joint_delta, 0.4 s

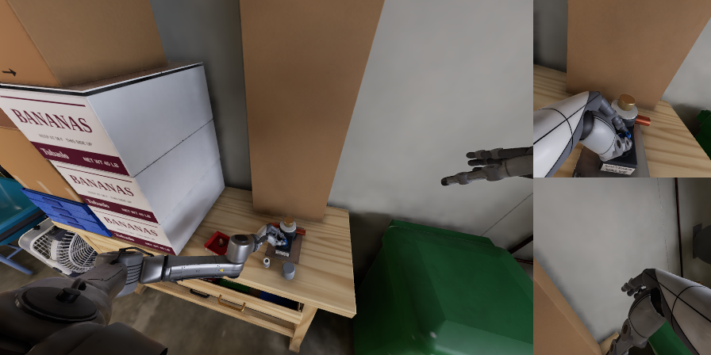R joints 38 65 4 130 -125 88 -77, 569 -253 564, 53 60 -60, 77 -64 4, 104, tips 9 -10 133, 25 112 135, 7 113 135, -11 113 131. L joints 21 43 -64 93 -26 -27 146, 598 116 76, 25 -74 -63, -93 -35 4, 1, tips 16 -38 134, 19 -61 136, 7 -48 68, -11 -46 60. Torso joints 898. Camera 134 27 789, 74 26 -62, 33 -94 0

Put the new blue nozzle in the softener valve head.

R502499497497499500499500 L492490507481491512499499t504472488i504527487m500500500r500500500
